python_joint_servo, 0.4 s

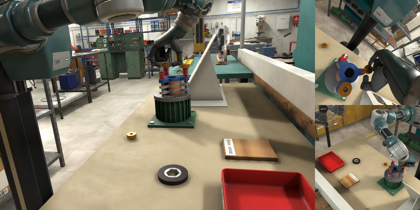R joints 99 21 -94 78 133 -104 -109, 471 -10 168, -1 1 -100, -99 17 1, 20, tips 16 22 106, 17 71 107, 6 43 74, -10 40 66, -21 39 60. Torso joints 611. Base. Camera 484 -772 264, -6 96 -28, 100 5 -7
arm.servo_j([1.719, 0.368, -1.644, 1.357, 2.324, -1.820, -1.907])
arm.gripper.move(0.020)
arm.move_thumb(0.016, 0.022, 0.106)
arm.move_index(0.017, 0.071, 0.107)
arm.move_middle(0.006, 0.043, 0.074)
arm.move_ring(-0.010, 0.040, 0.066)
arm.move_little(-0.021, 0.039, 0.060)
torso.move(0.611)
base.move(0.000, 0.000, 0.000)

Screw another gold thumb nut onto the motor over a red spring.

arm.servo_j([1.878, 0.187, -1.856, 1.384, 2.192, -2.004, -2.671])
arm.gripper.move(0.013)
arm.move_thumb(0.017, 0.027, 0.106)
arm.move_index(0.018, 0.066, 0.107)
arm.move_middle(0.006, 0.044, 0.074)
arm.move_ring(-0.010, 0.040, 0.065)
arm.move_little(-0.022, 0.039, 0.059)
